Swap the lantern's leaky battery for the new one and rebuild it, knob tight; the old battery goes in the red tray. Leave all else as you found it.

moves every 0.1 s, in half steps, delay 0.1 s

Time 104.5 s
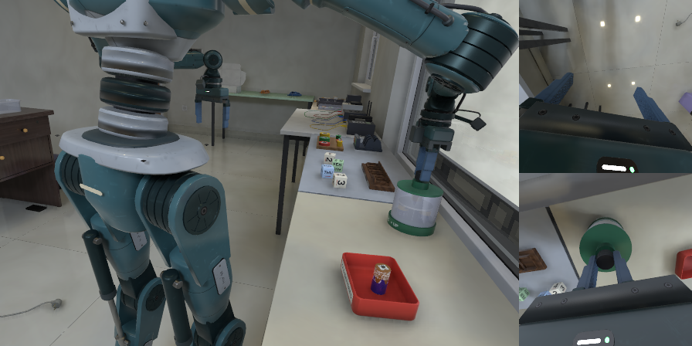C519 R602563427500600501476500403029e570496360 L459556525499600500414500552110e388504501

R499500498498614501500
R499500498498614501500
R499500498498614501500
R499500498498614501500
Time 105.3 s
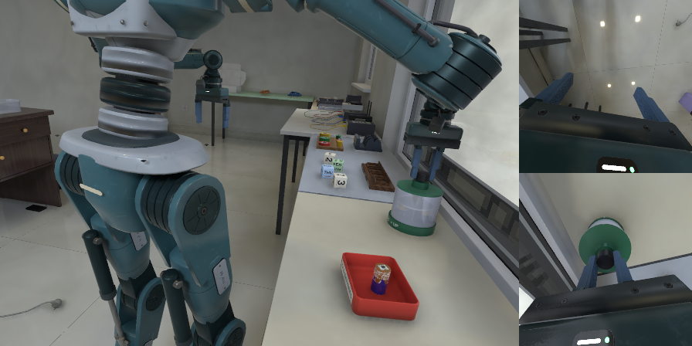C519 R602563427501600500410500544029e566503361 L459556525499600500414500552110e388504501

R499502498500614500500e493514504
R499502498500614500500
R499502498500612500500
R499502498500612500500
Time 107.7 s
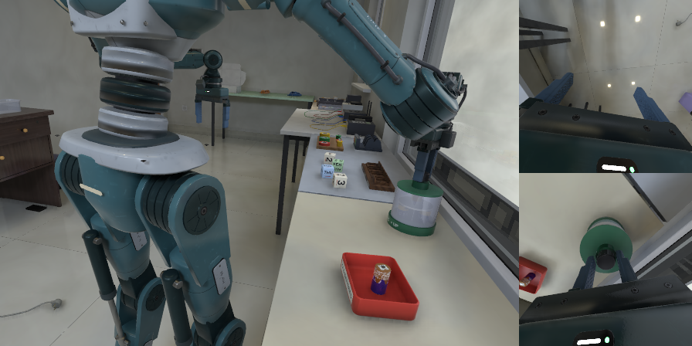C519 R602563427500600500559500581038e560512365 L459556525499600500414500552110e388504501

R500500500501388502500
R500500500501388502500
R500500500500386500500
R500500500500386500500
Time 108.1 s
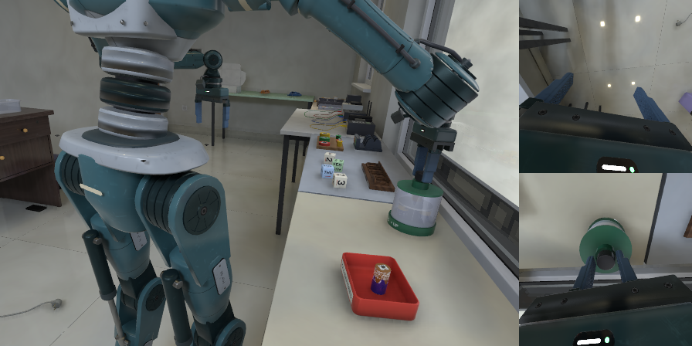C519 R602563427500600500490500599038e563508363 L459556525499600500414500552110e388504501

R500500500501386502500
R500498500501388502500
R500500500500388500500
R500500500502386499500
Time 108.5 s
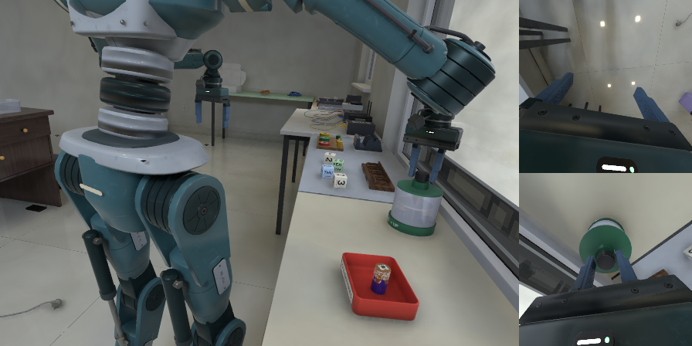C519 R602563427500600500419500559038e566504362 L459556525499600500414500552110e388504501

R500498500500386500500
R500500500500386500500
R501500502501388502500
R500500500501388502500
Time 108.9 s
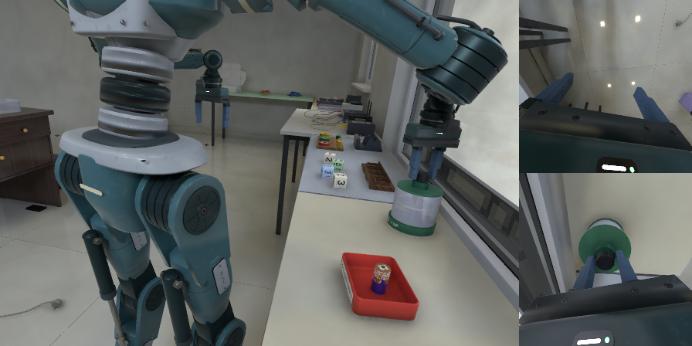C519 R602563427500600500405500470038e568499361 L459556525499600500414500552110e388504501

R500500500500386500500
R502500499500386500500
R500498500500386500500
R500500500500386500500
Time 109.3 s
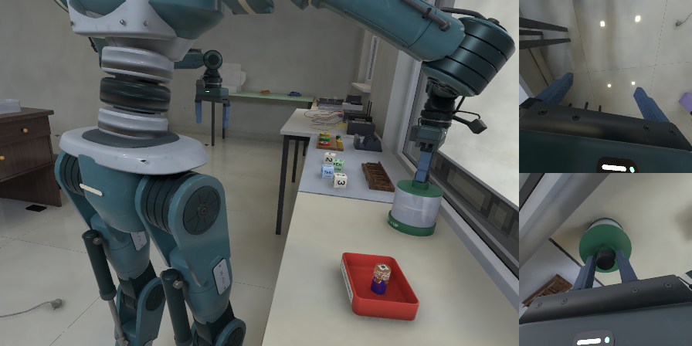C519 R602563427500600500459500409038e569496361 L459556525499600500414500552110e388504501

R500500500502386499500
R500500500500388500500
R500500500500396500500
R500500500500432500500
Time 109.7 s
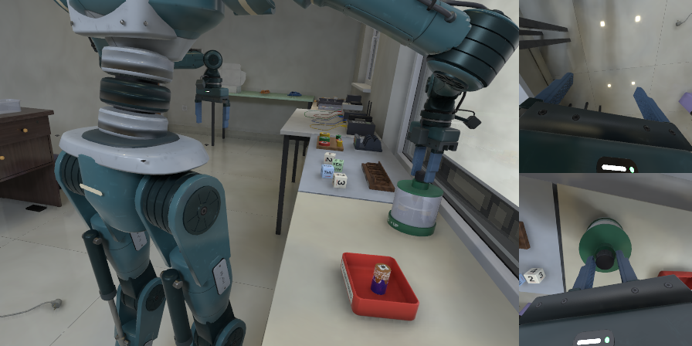C519 R602563427500600500530500404038e570495360 L459556525499600500414500552110e388504501

R500500500
hold
R500500500500500500462
hold
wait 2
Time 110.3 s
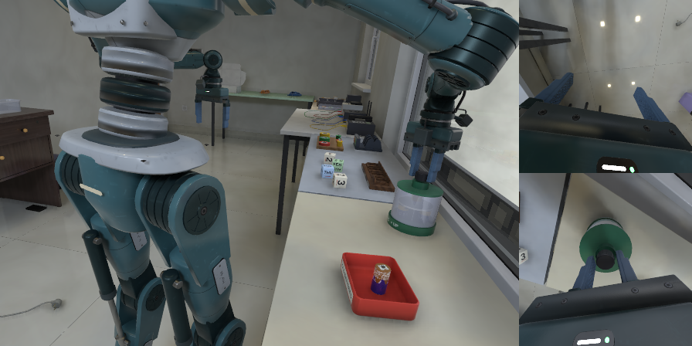C519 R602563427500600500549500413038e570494360 L459556525499600500414500552110e388504501

hold
hold
hold
hold
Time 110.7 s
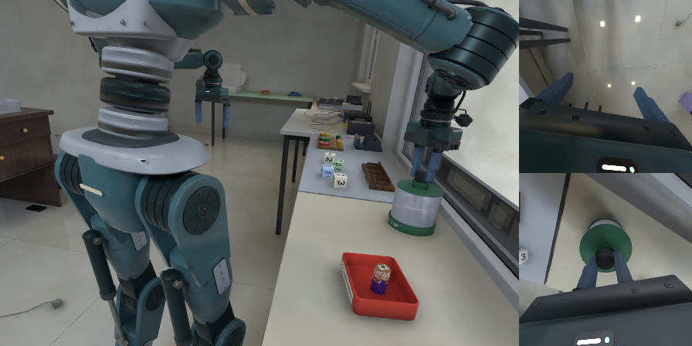C519 R602563427500600500548500412029e570494360 L459556525499600500414500552110e388504501

R500500500500508500500
R500500500500546500500
R500500500500588500500
R500500500500610500500
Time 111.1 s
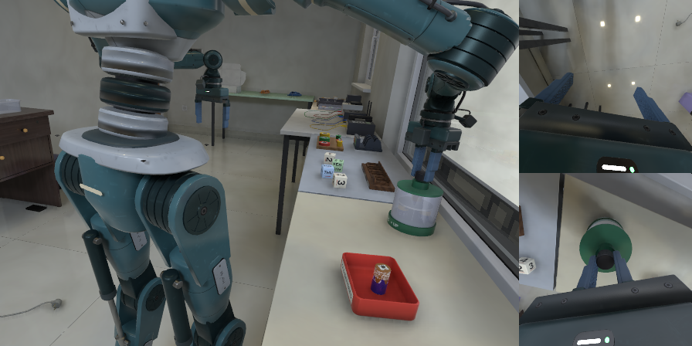C519 R602563427500600500517500402029e570495360 L459556525499600500414500552110e388504501

R500500500500614500500
R500500500500614500500
R500500500500614500500
R499500498500614500500
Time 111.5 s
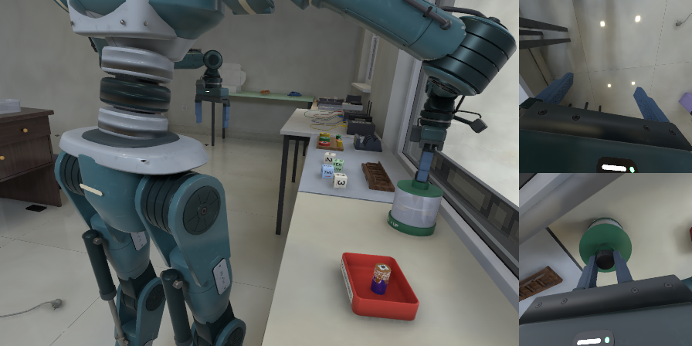C519 R602563427500600500447500415029e569497361 L459556525499600500414500552110e388504501

R499500498500614500500
R499500498500612500500
R499500498500612500500
R499500498500614500500
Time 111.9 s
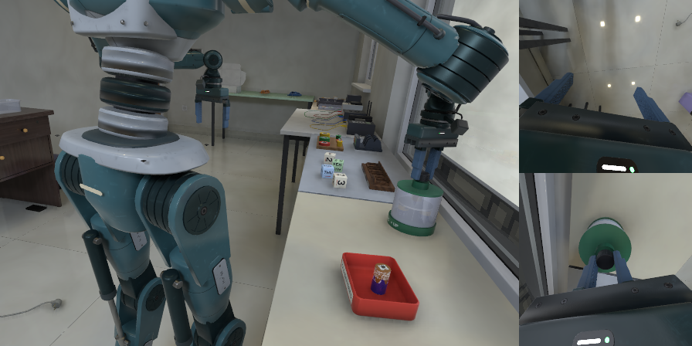C519 R602563427500600501402500482029e568499361 L459556525499600500414500552110e388504501

R499502498498614501500e495510503
R499502498498614501500
R499502498498614501500
R499502498498614501500
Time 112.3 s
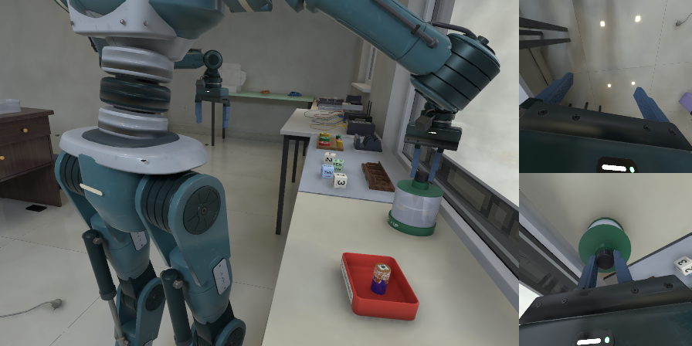C519 R602563427500600500421500561029e566502361 L459556525499600500414500552110e388504501

R499502498498614501500
R499502498498612501500
R499502498498612501500
R498502499498614501500
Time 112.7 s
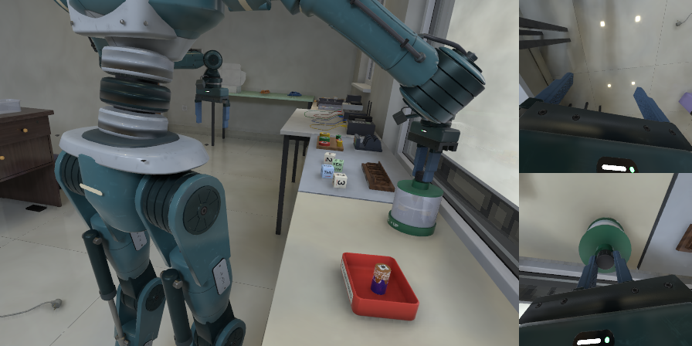C519 R602563427500600500492500600029e564506362 L459556525499600500414500552110e388504501

R498502499498614501500
R498502499498614501500
R498502499498614501500
R498502501498612501500
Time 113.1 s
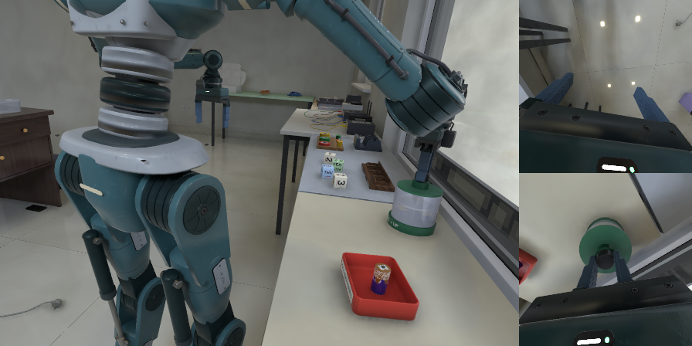C519 R602563427500600500577499564029e559513365 L459556525499600500414500552110e388504501

R498502501498604501500
R500502500501568502500
hold
hold
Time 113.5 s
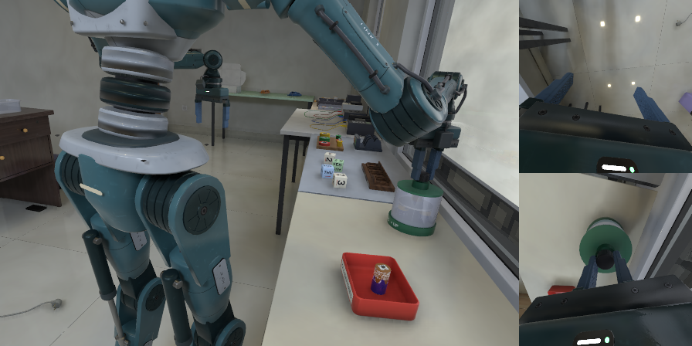C519 R602563427500600500598500519029e556517368 L459556525500600500414500552110e388504501

hold
R500502500500500500510
R500502500500500500509
hold
hold
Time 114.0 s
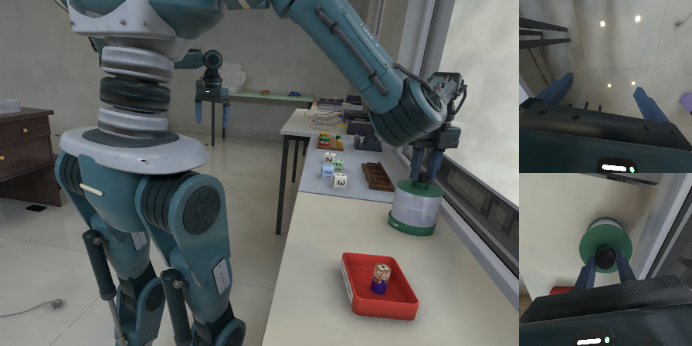C519 R602564427500600500598500519038e556517368 L459556525499600500414500552110e388504501

R501498502501474502500
R500500500500430500500
R500500500500398500500
R498500501500388500500e524468481
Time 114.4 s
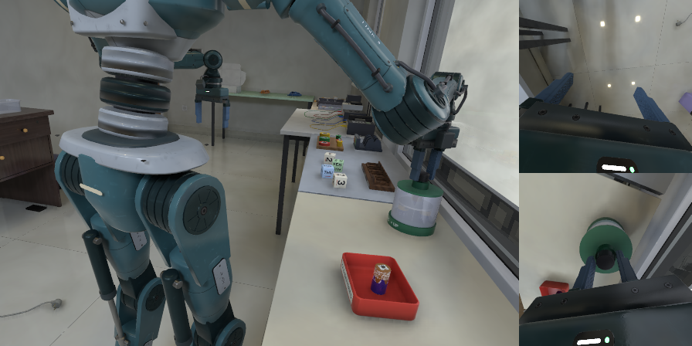C519 R602564427500600500587500550038e558514366 L459556525499600500414500552110e388504501

R500498500500386500500
R500498500500386500500
R500500500501388502500
R501500502501388502500
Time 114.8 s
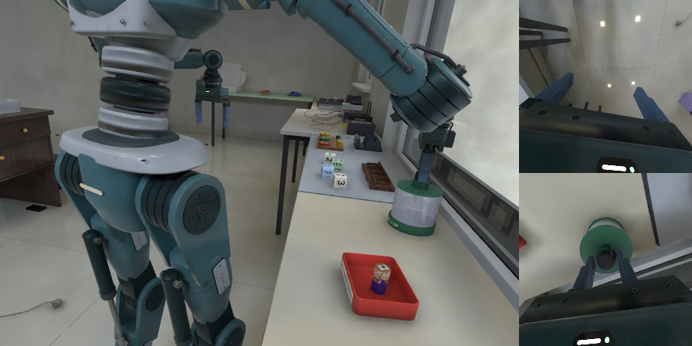C519 R602563427501600500531500595038e562509363 L459556525499600500414499552110e388504501

R500500500500386500500
R500500500500386500500
R500498500500388500500
R500498500500386500500
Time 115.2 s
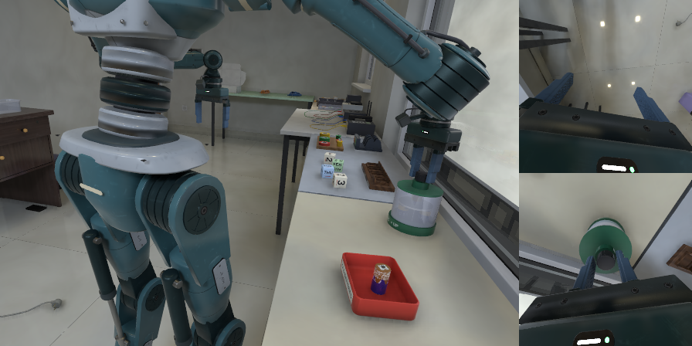C519 R602563427500600500450500587038e565505362 L459556525499600500414500552110e388504501

R500500500501386502500
R502500499501386502500
R500500500500386500500
R500500500500388500500
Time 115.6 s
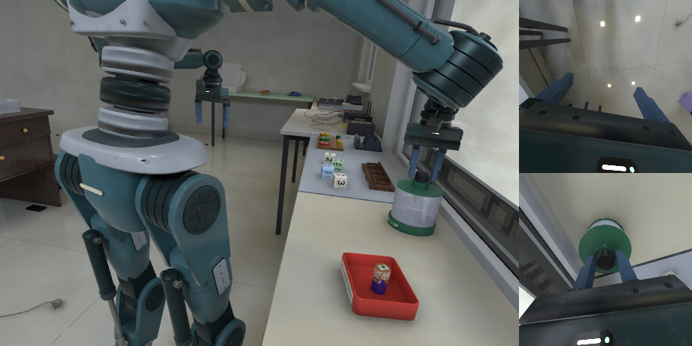C519 R602563427500600500402500521038e567501361 L459556525499600500414500552110e388504501

R500498500500388500500
R500500500500386500500
R500500500500386500500
R500500500500388500500
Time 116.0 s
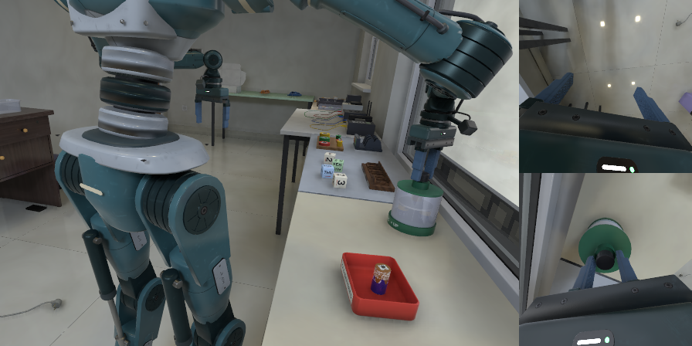C519 R602563427500600500419500441038e569498361 L459556525499600500414500552110e388504501

R500500500500386500500
R500500500500386500500
R500500500501386502500
R500500500501386502500
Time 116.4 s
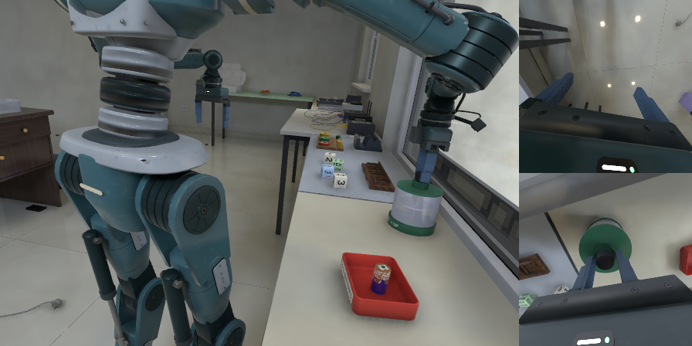C519 R602563427500600500489500401038e570495360 L459556525499600500414500552110e388504501

R500498500500412500500
R500500500500456500500
hold
hold
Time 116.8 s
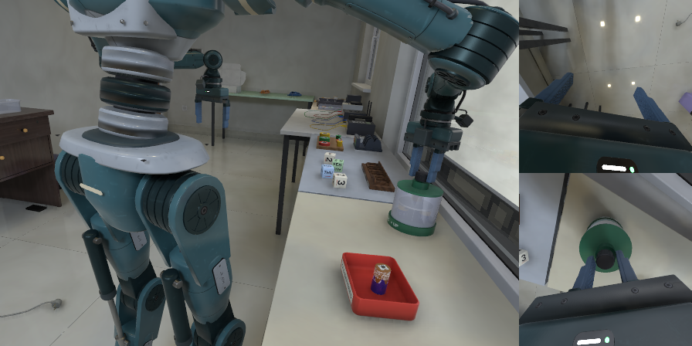C519 R602563427500600500548500412038e570494361 L459556525499600500414500552110e388504501

R500500500500502500462
hold
hold
hold
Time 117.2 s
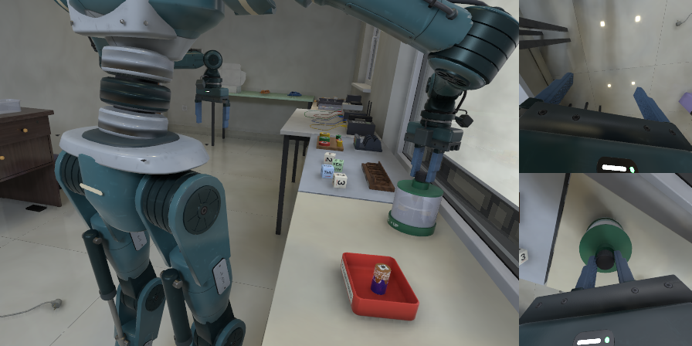C519 R602563427500600500548500412029e570494361 L459556525499600500414500552110e388504501

hold
hold
R500500500500524500500
R500500500500570500500
R500500500500602500500
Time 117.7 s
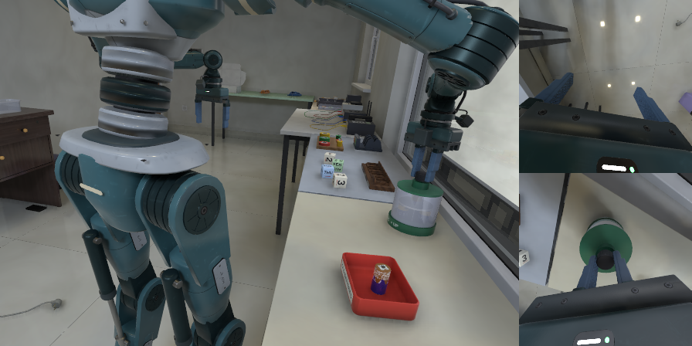C519 R602563427500600500536500407028e570494361 L459556525499600500414500552110e388504501

R500500500500612500500
R500500500500612500500
R500500500500614500500
R500500500500614500500
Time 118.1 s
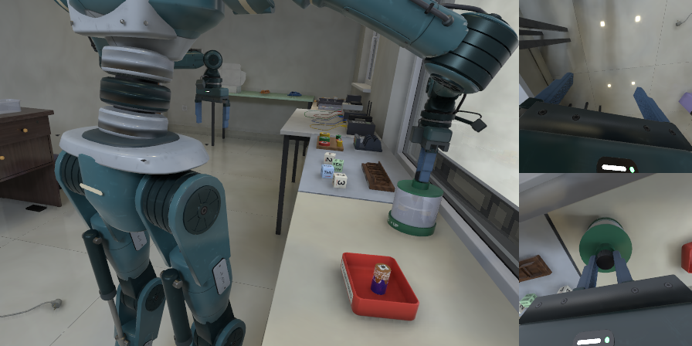C519 R602563427500600500466500406028e569496360 L459556525499600500414500552110e388504501

R500500500500614500500
R500500500498614501500
R500500500498614501500
R499502498500614500500
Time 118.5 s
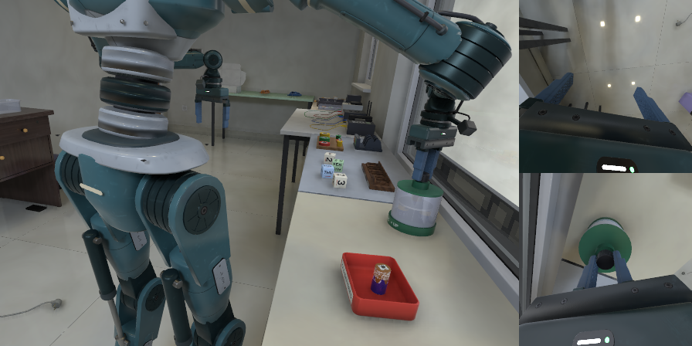C519 R602563427500600500404500472028e568499361 L459556525499600500414500552110e388504501

R500502500500614500500
R500502500498612501500
R500502500500612500500
R500502500500614500500e494512502
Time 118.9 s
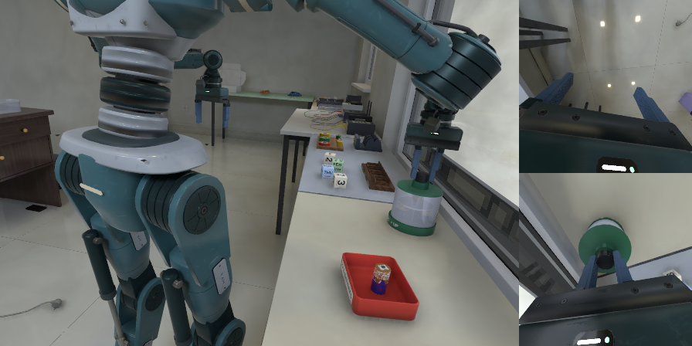C519 R602563427500600500410500544028e566502361 L459556525499600500414500552110e388504501

R500502500500614500500
R500502500500614500500
R500502500498614501500
R499502498498612501500
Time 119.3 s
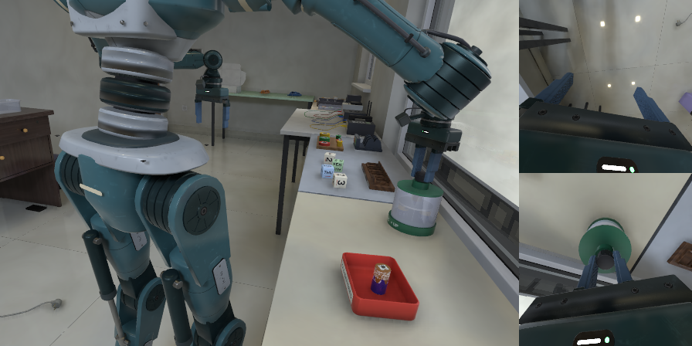C519 R602563427500600500472500596028e564505362 L459556525499600500414500552110e388504501

R499502498500612500500
R499502498498614501500
R500502500498614501500
R500502500498614501500
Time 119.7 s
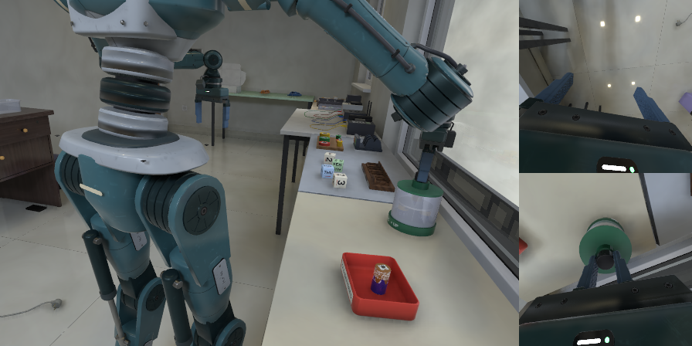C519 R602563427500600500553500585028e561511364 L459556525499600500414500552110e388504501

R499502498498614501500
R499502498498588501500
R499502498498544501500
hold
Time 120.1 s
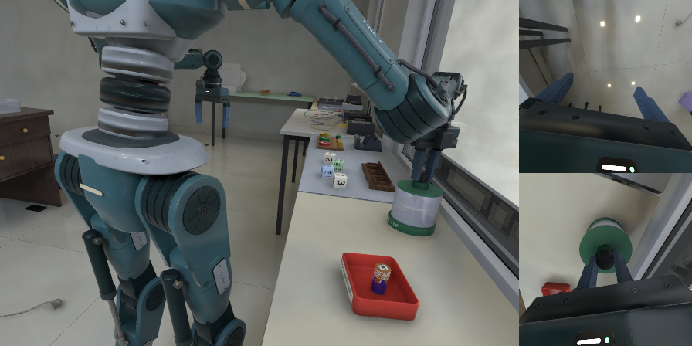C519 R602563427500600500597500524028e557516367 L459556525499600500414500552110e388504501

hold
R499502498500500500510
hold
hold
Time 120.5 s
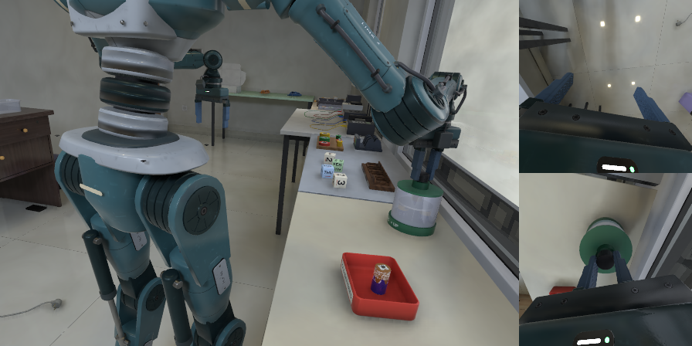C519 R602564427500600500598500518036e556517367 L459556525499600500414500552110e388504501

hold
R501500502500492500500
R501500502500454500500
R501498502500414500500
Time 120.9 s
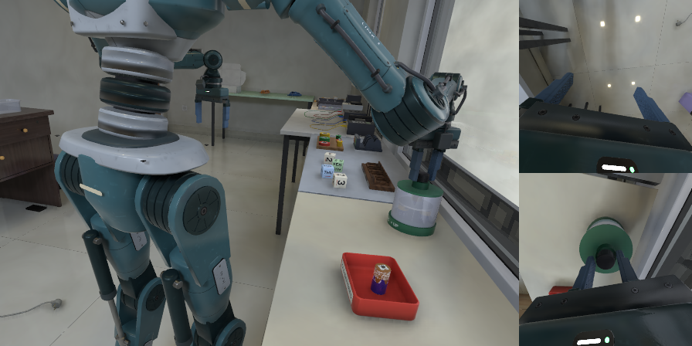C519 R602564427500600500598500521038e557517367 L459556525499600500414500552110e388504501

R500498500501396502500
R500500500501392502500
R500500500500392500500
R500498500500392500500
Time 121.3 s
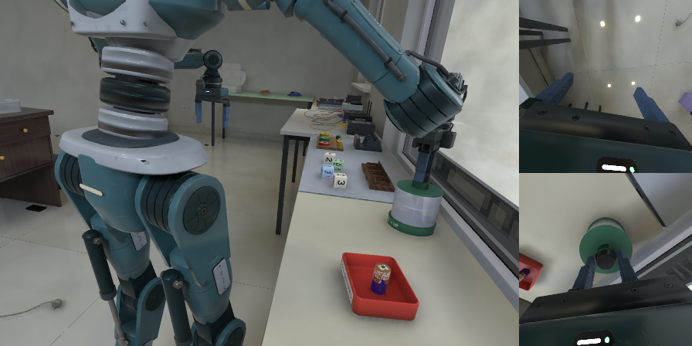C519 R602564427500600500553500585038e561511364 L459556525499600500414500552110e388504501

R500498500500392500500
R500500500500392500500
R500500500501394502500
R500500500501394502500
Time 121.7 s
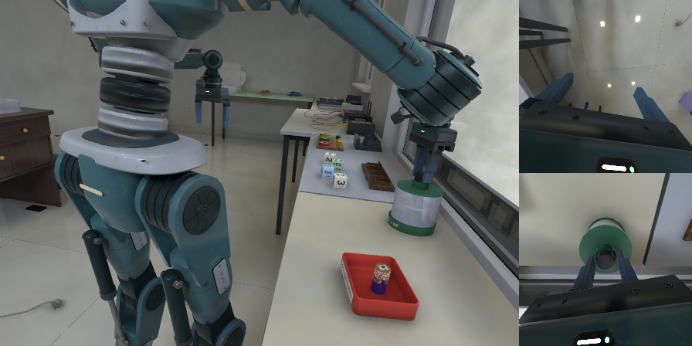C519 R602564427501600500486500599038e564507363 L459556525499600500414500552110e388504501

R500500500500392500500
R500500500500392500500
R500498500501392502500
R502498499500392500500
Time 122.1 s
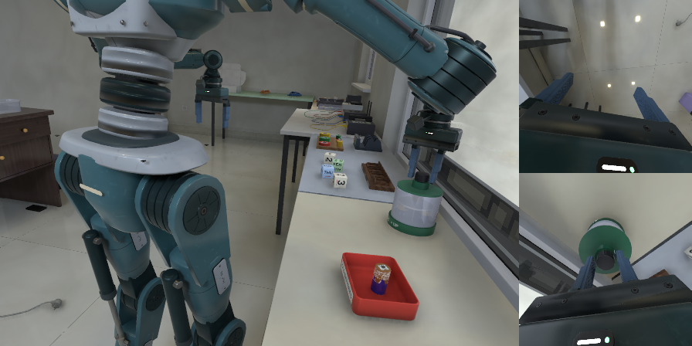C519 R602564427500600500420500560038e566503361 L459556525499600500414500552110e388504501

R500500500500392500500
R498500501500392500500
R500500500500392500500
R500500500501392502500
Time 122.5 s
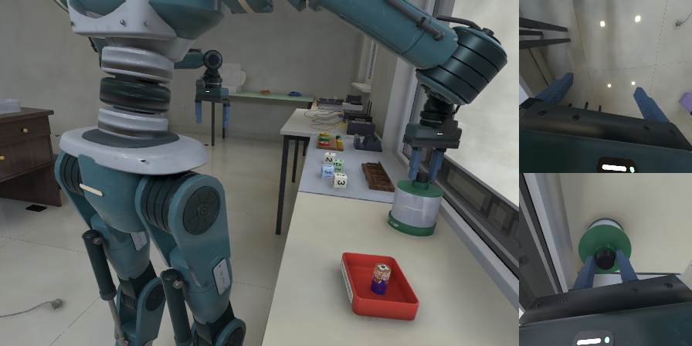C519 R602563427500600500401500485038e568499361 L459556525499600500414500552110e388504501

R500500500501392502500
R502498499500392500500
R500500500500392500500
R500500500502392499500
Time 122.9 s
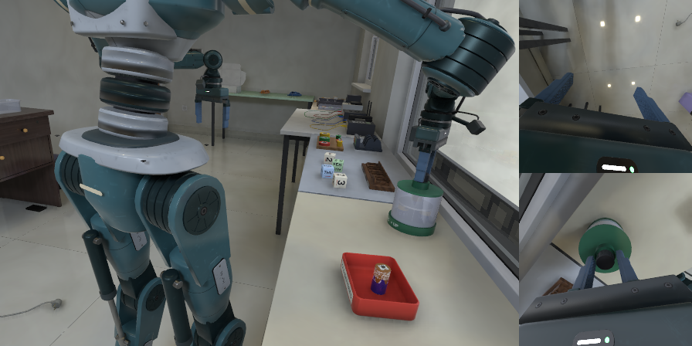C519 R602563427500600500442500419038e569497361 L459556525499600500414500552110e388504501

R500500500502392499500
R500498500500392500500
R500500500500392500500
R500500500500400500500
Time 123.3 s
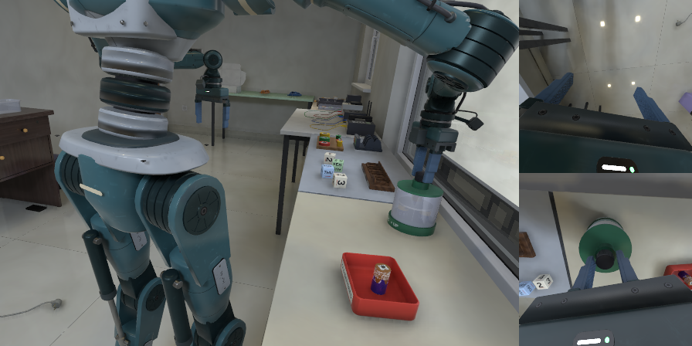C519 R602563427500600500518500402038e570494360 L459556525499600500414500552110e388504501

R500500500500436500500
R500500500500476500500
R500500500
R500500500500500500462
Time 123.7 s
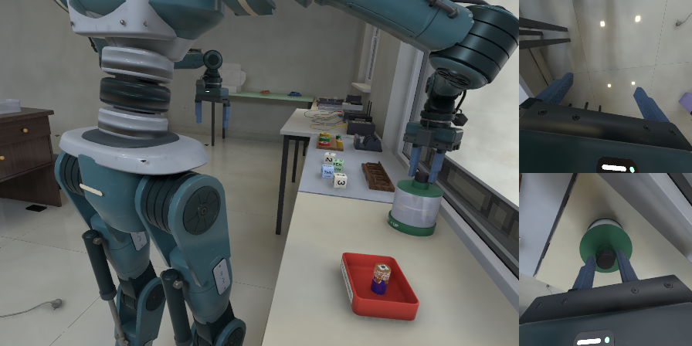C519 R602563427500600500562500421038e571493360 L459556525499600500414500552110e388504501

hold
hold
hold
R500500500500508500500
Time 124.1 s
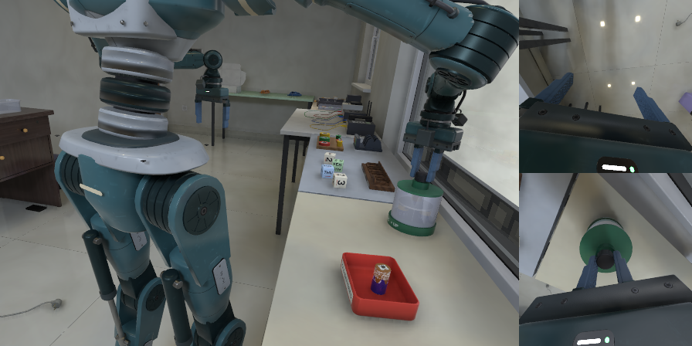C519 R602563427500600500562500421029e571493360 L459556525499600500414500552110e388504501

R500500500500544500500
R500500500500574500500
R500500500500558500500
hold
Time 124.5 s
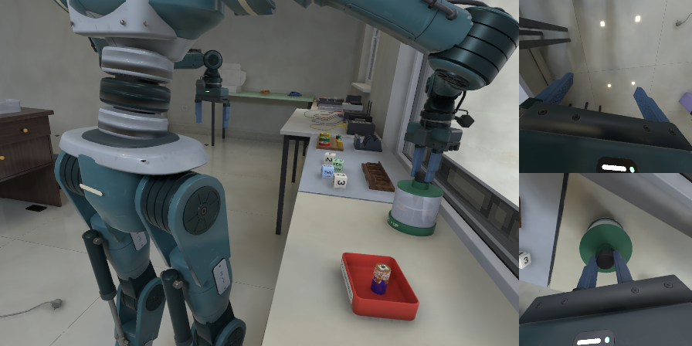C519 R602563427500600500537500407029e570494360 L459556525499600500414500552110e388504501

hold
hold
R500500500500542500500
R500500500500586500500
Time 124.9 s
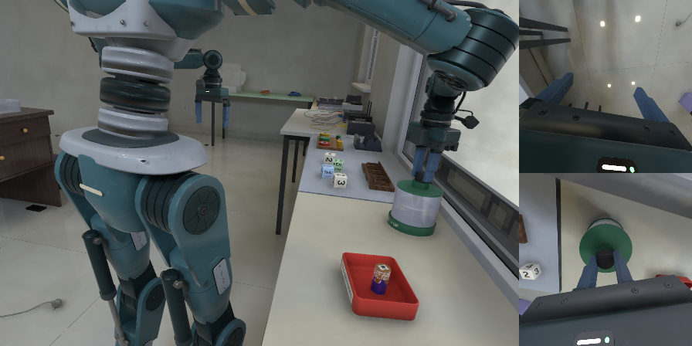C519 R602563427500600500525500403029e570495360 L459556525499600500414500552110e388504501

R500500500500604500500
R500500500500604500500
R500500500500604500500
R500500500500604500500e498504501
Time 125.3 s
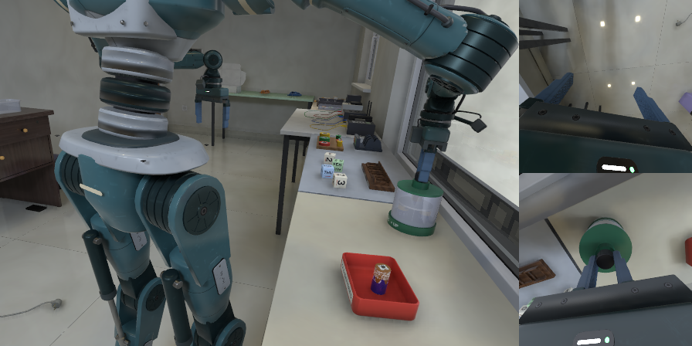C519 R602563427500600500452500412029e569497360 L459556525499600500414500552110e388504501

R499500498500604500500
R499502498500604500500
R499502498500604500500
R499502498500604500500
